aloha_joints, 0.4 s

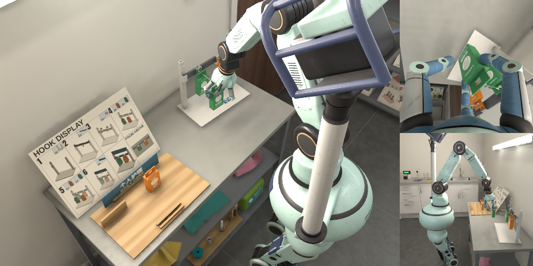R joints 27 21 122 12 21 -15, 414 -202 192, 21 -7 -98, 91 -36 22, 58, tips 0 -35 145, 34 17 146, -34 17 146. Torso joints 315. Base. Camera -49 792 1264, 32 -56 -77, -89 -46 -3
[0.469, 0.366, 2.124, 0.201, 0.367, -0.263, 0.41, 0.000, -0.035, 0.145, 0.034, 0.017, 0.146, -0.034, 0.017, 0.146, 0.315, 0.000, 0.000, 0.000]

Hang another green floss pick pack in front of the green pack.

[0.523, 0.463, 2.018, 0.220, 0.376, -0.331, 0.30, 0.000, -0.035, 0.145, 0.028, 0.016, 0.145, -0.028, 0.016, 0.145, 0.315, 0.000, 0.000, 0.000]
